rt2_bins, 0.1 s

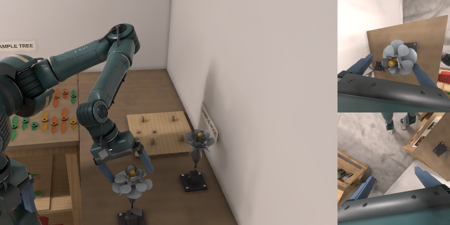R 387 -153 1241, 0 0 -100, 0 100 0, 110. L 427 204 1110, 42 18 -89, -83 -33 -46, 110. Base. Camera 825 -409 1800, -36 75 -55, 88 47 6

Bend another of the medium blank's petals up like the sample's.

0 128 128 128 128 128 128 0 130 129 133 128 128 128 0 128 128 128
